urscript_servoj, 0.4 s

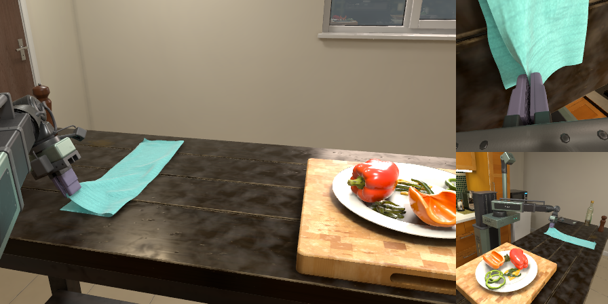R joints -29 96 94 -22 -101 26, 566 213 49, 1 -42 -91, 2 -91 42, 3. Torso joints 685. Base. Camera -111 -317 453, 90 22 -38, 24 -97 -1
servoj([-0.5132, 0.096, 0.094, -0.3896, -1.7705, 0.4485])
rq_move(248)
set_torso([0.685])
set_base([0.000, 0.000, 0.0000])

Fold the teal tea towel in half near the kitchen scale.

servoj([-0.4358, 0.085, 0.083, -0.1158, -1.6208, 0.4084])
rq_move(245)
set_base([0.000, 0.000, -0.0002])
